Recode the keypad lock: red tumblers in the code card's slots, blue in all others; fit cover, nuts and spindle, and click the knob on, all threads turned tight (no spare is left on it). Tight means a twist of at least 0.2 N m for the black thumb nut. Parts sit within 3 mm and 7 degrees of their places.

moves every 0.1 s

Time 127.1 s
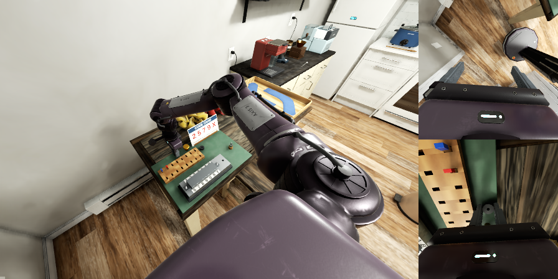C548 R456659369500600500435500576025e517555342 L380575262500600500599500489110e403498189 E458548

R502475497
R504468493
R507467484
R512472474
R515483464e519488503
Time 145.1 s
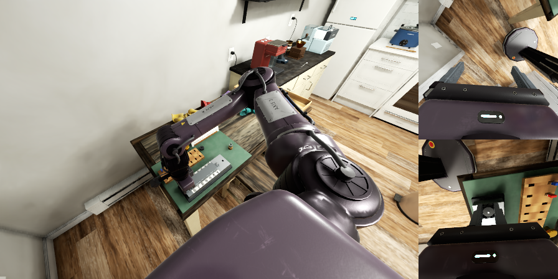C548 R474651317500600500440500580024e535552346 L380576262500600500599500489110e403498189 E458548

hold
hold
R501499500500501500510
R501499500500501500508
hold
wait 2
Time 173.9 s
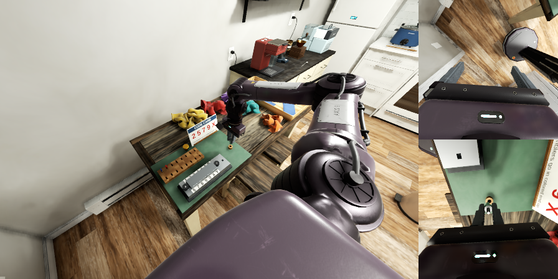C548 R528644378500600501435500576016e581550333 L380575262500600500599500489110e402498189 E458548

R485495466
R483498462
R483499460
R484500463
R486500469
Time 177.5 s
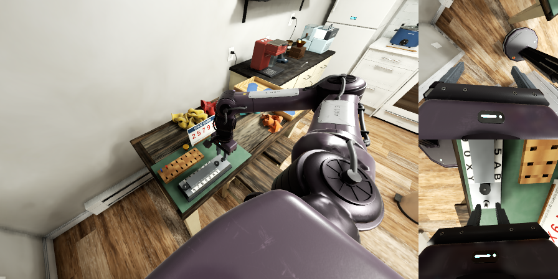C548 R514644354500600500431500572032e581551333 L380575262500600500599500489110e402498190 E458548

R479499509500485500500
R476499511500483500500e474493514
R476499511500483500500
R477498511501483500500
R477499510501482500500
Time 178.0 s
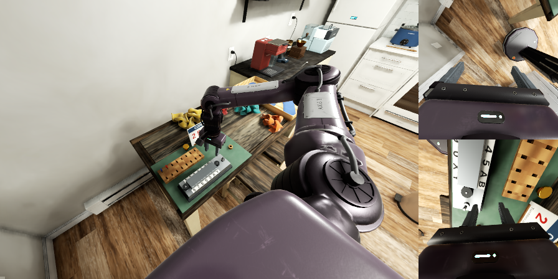C548 R502644360500600500412500547046e568548340 L380575262500600500599500489110e403498189 E458548

R476499510500482500500
R476499510500483500500
R476499511500483500500
R477499511500483500500
R477499511500483500500
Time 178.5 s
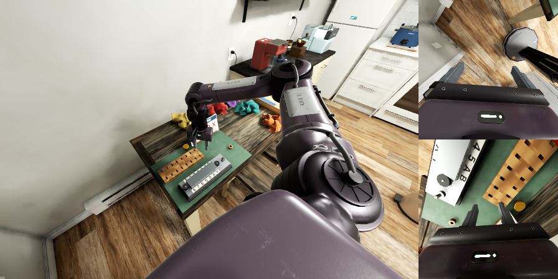C548 R489644367500600500401501516046e554547344 L380575262500600500599500489110e403498189 E458548

R477499511501482500500
R477499511501482501500
R477499511500483501500
R477500511500483500500e468497501
R477502510500483500500e465497499
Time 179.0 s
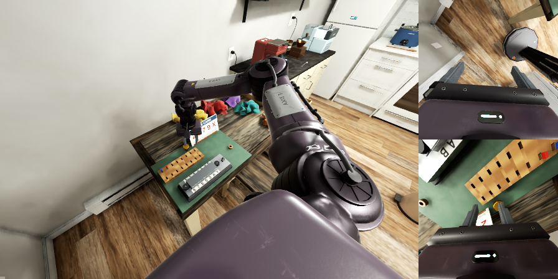C548 R476644374500600500402500482046e539546346 L380575262500600500599500489110e403498189 E458548

R479506509500485500500e468501498
R485512507501489500500e475508498
R492516504501493500500
R498516501
R501512499
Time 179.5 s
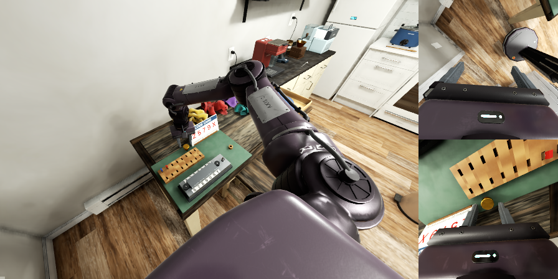C548 R469651377501600500407501464046e528548345 L380575262500600500599500489110e403498189 E458548

R501506499
hold
hold
hold
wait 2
R503499499
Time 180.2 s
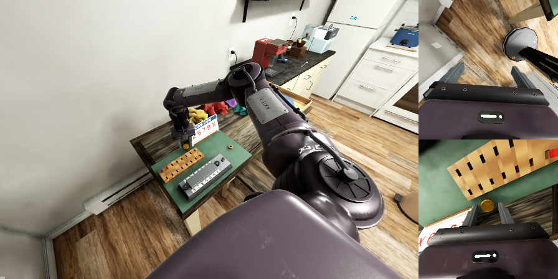C548 R469653377500600500406500465046e528549345 L380575262500600500599500489110e403498189 E458548

hold
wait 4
R501500499
hold
hold
hold
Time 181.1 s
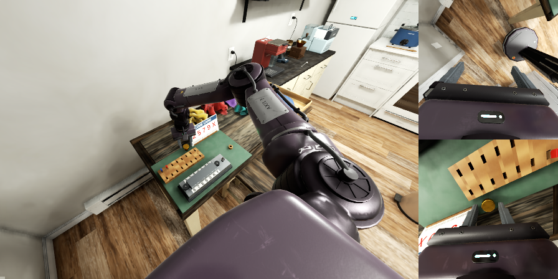C548 R469653377500600500406500465046e528549345 L380575262500600500599500489110e403498189 E458548

R500504499
R500510500
R501512500
R501511500
R501507499
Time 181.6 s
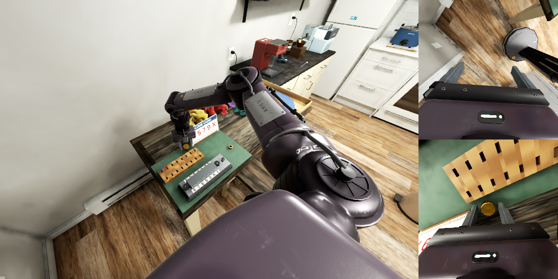C548 R469658378500600500406500465046e526552344 L380575262500600500599500489110e403498189 E458548

hold
R501498499500500501500
R501498499500500501460
R501499499500500500460
R500499499500500500460
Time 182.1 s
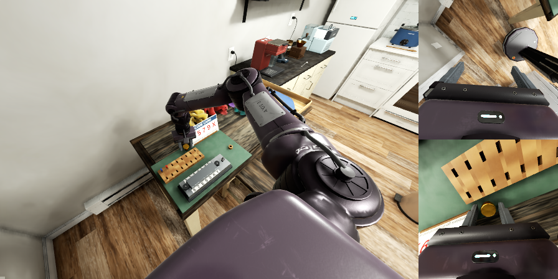C548 R469658378500600500406500465045e527553345 L380575262500600500599500489110e403498189 E458548

hold
R501499499500500500467
hold
R501498499
R501492499
R501484499
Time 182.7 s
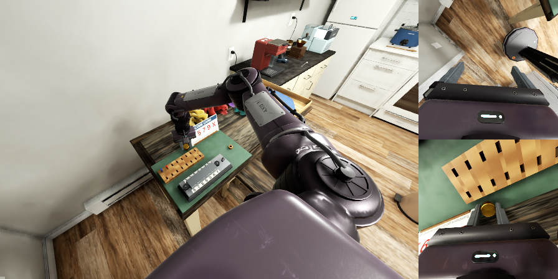C548 R469657378500600500406500465032e527552345 L380575262500600500599500489110e403498189 E458548

R503474498
R506467496500502500500
R515465491500505500500
R525469486500509500500
R534480482500512500500
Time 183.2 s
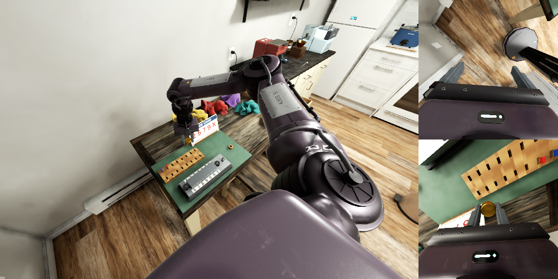C548 R475641374500600501404500472032e539544345 L380575262500600500599500489110e403498189 E458548

R539490480499514500500e539495497
R541496479499514500500
R540498479499514500500
R540499479500514499500
R540500479500515499500
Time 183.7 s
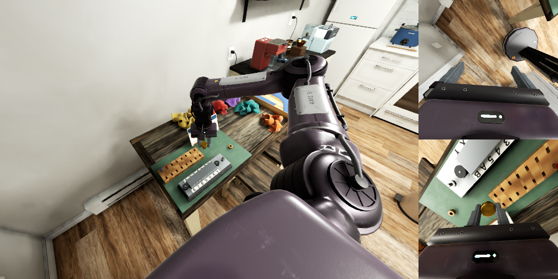C548 R496638364500600500400500498032e563544342 L380574262500600500599500489110e403497189 E458548

R540500478500515500500
R538499479500514500500
R534499482500512500500
R526500486499509500500
R516502491499506500500
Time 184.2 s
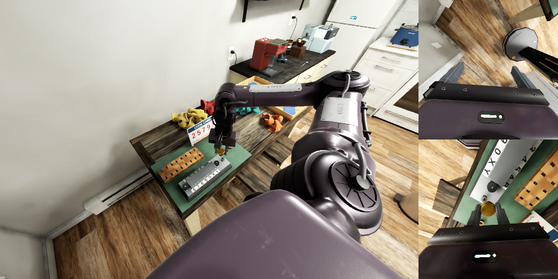C548 R515638354499600500403499522032e582549332 L380574262500600500599500489110e403497190 E458548

R506503495e502498498
R501502498
hold
R501500498
hold
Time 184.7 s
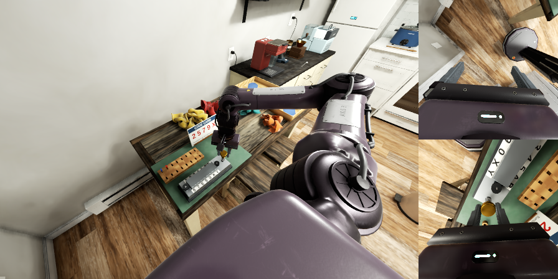C548 R517640353500600500403500525032e584549331 L380575262500600500599500489110e403498189 E458548

hold
hold
R499499499
hold
R499499498
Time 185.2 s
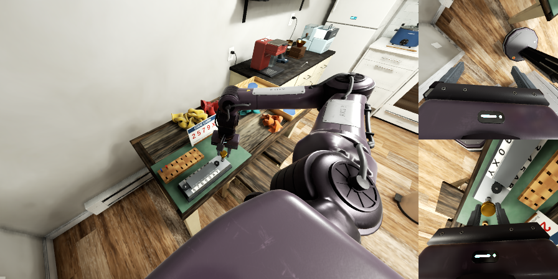C548 R517640353500600500403500525032e584549331 L380575262500600500599500489110e403498189 E458548

hold
hold
hold
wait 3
R500501499501500499500
R500503499
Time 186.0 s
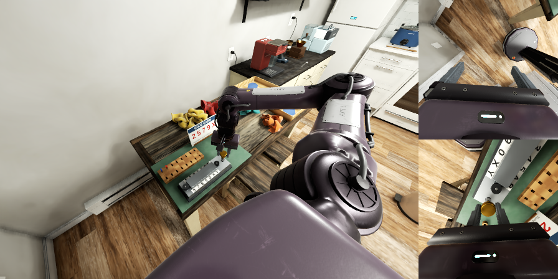C548 R517641353500600500403500525032e583549331 L380575262500600500599500489110e402498189 E458548

R501506499
R501509499
R500509499
R500507499
hold
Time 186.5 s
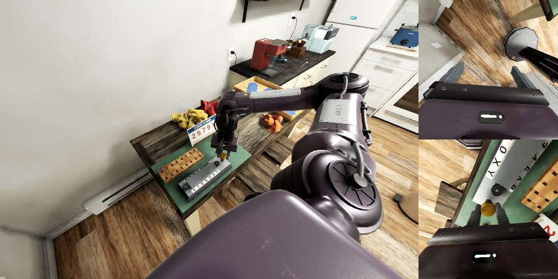C548 R517645353500600500403500524032e582550332 L380575262500600500599500489110e403498189 E458548

R501501498
hold
R501501499
hold
R501503499
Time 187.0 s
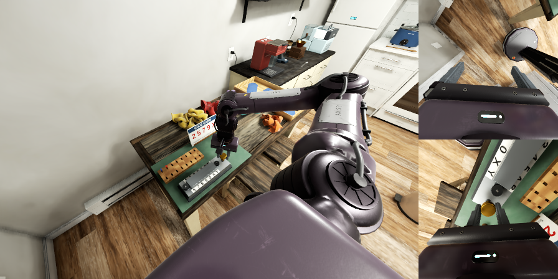C548 R517645354500600500403500524032e582550333 L380575262500600500599500489110e403498190 E458548

R501505499
R501507499
R501509499
R501511499
R501512499
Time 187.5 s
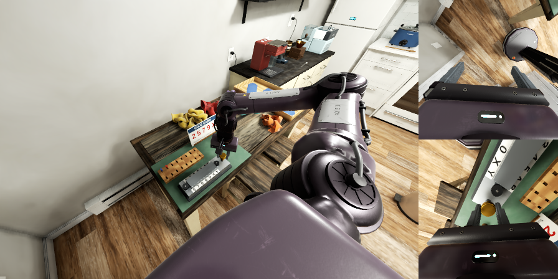C548 R516646354501600501403500524032e581550334 L379575262500600500599500489110e402498191 E458548

hold
hold
R501506499
R502501499499500500516
R502500499
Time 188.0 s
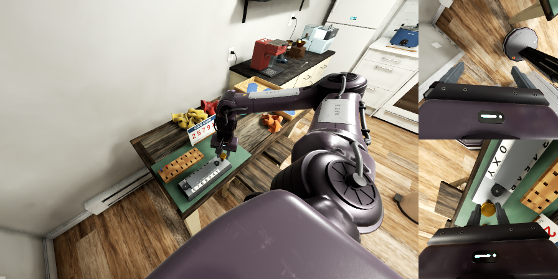C548 R517645354501600500403501524032e582550333 L379575262500600500599500489110e402498190 E458548

hold
R501500498
hold
hold
R500497499
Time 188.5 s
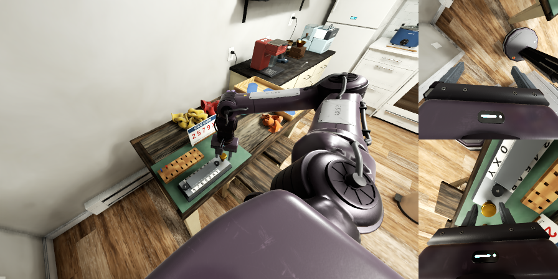C548 R517646353501600500403501524048e582550333 L380575262500600500599500489110e403498189 E458548

R500492499
R500484499
R500474498
R499467497
R496469493
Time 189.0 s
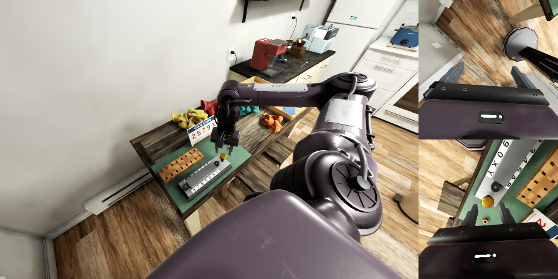C548 R516633353500600500403500524048e584549331 L380575262500600500599500489110e402498189 E458548

R493474490e496491502
R491476488500500500500e494484503
R488477484e492480504
R484480479500500500512e488479506
R486486480
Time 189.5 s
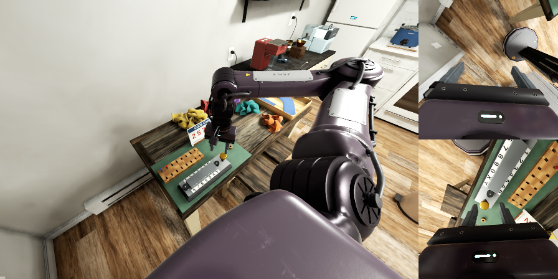C548 R510622345500600501403500525048e581541332 L380575262500600500599500489110e403498190 E458548

R491494487
R496499493
hold
hold
hold
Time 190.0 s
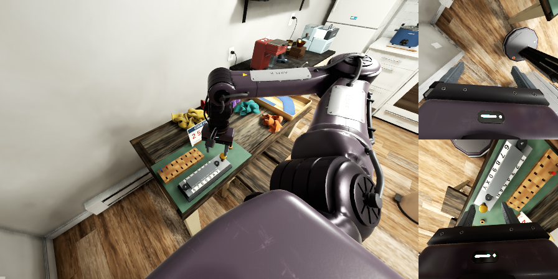C548 R508621342500600500403500524060e579539333 L380575262500600500599500489110e403498189 E458548

hold
hold
hold
hold
hold
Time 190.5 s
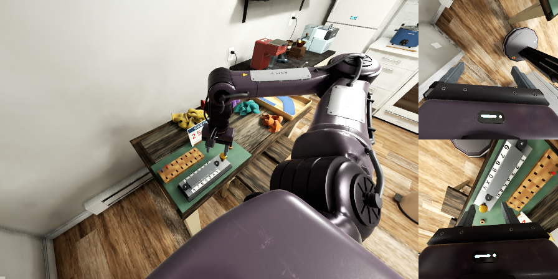C548 R508621342500600500403500524060e579539333 L380575262500600500599500489110e403498189 E458548

hold
hold
hold
hold
hold
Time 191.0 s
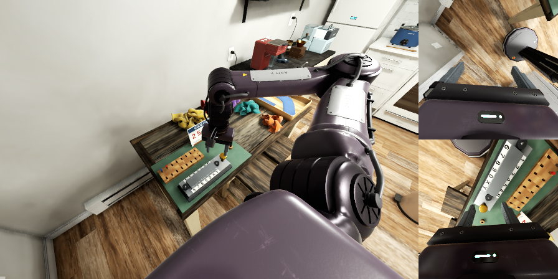C548 R508621342500600500403500524060e579539333 L380575262500600500599500489110e403498189 E458548

done
